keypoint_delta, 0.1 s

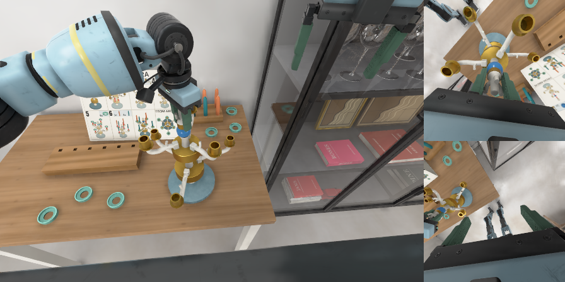R 209 163 315, 1 100 0, 97 -1 -25, 110. L -78 348 369, 0 100 0, -65 0 76, 33. Base. Camera 665, 0 75 66, 100 0 0

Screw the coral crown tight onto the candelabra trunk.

L500500499491500510509500490
